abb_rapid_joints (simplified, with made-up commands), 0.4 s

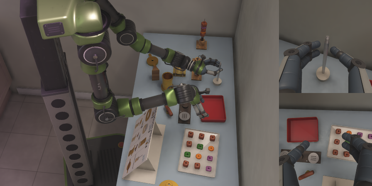R joints 2 -5 105 -142 70 -97, 552 -180 944, 49 -8 -87, -17 -99 0, 74, tips 0 -46 145, 12 45 147, -12 45 146. L joints -5 21 36 120 -39 -35, 734 115 889, 98 3 -21, 3 -100 -1, 22, tips 0 19 146, 12 -20 146, -12 -20 146. Torso joints 750. Base. Camera 89 -1247 2409, 9 64 -76, 98 -18 -3
T_ROB_R: MoveAbsJ [1.7,-5.1,105.2,-141.5,69.7,-96.6], v10, fine, tool0;
T_ROB_R: g_MoveTo 74.1;
T_ROB_R: Set_thumb [0.0,-46.0,145.1];
T_ROB_R: Set_index [11.5,44.9,146.8];
T_ROB_R: Set_middle [-11.5,45.5,146.4];
T_ROB_L: MoveAbsJ [-5.5,20.7,36.3,119.9,-39.0,-35.1], v10, fine, tool0;
T_ROB_L: g_MoveTo 21.8;
T_ROB_L: Set_thumb [0.0,19.3,145.8];
T_ROB_L: Set_index [11.5,-19.6,146.4];
T_ROB_L: Set_middle [-11.5,-19.6,146.4];
Set_torso [750.1];
Set_base [0.0,0.0,0.0];

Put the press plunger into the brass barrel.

T_ROB_R: g_MoveTo 74.4;
T_ROB_R: Set_thumb [0.0,-46.1,144.8];
T_ROB_R: Set_index [11.5,45.1,147.1];
T_ROB_L: MoveAbsJ [-5.5,20.8,35.9,120.1,-39.1,-35.4], v10, fine, tool0;
T_ROB_L: g_MoveTo 5.8;
T_ROB_L: Set_thumb [0.0,10.0,145.8];
T_ROB_L: Set_index [11.5,-11.9,146.4];
T_ROB_L: Set_middle [-11.5,-11.9,146.4];
